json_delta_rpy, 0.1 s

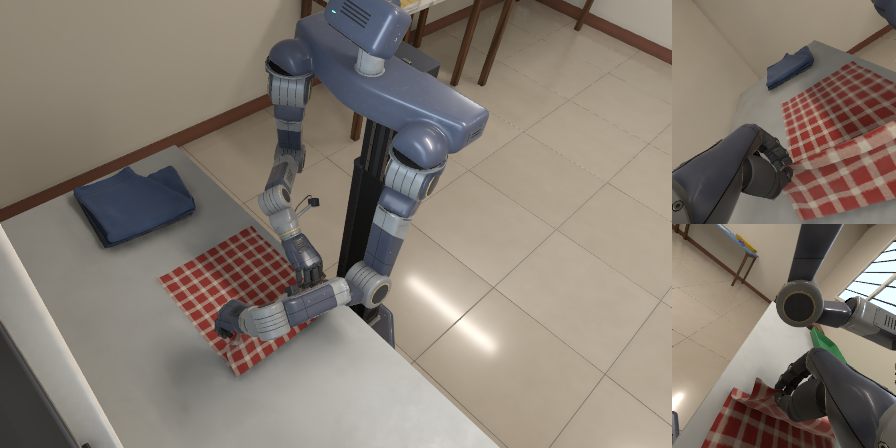R 254 100 129, 3 24 -97, 10 96 24, 0, tips 15 42 123, 21 55 125, 5 53 124, -13 49 122, -28 52 109. L 487 95 130, -4 -6 -100, -14 99 -6, 0, tips 15 -43 122, 21 -56 125, 4 -55 124, -13 -52 122, -28 -55 109. Base. Camera 873 679 1293, -51 -44 -74, -72 69 10

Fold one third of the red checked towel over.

{"right": {"position": {"x": 0.2, "y": -9.1, "z": -5.3}}, "left": {"position": {"x": 0.6, "y": -8.7, "z": -5.1}, "rotation": {"roll": 0.8, "pitch": 0.0, "yaw": -0.1}}}
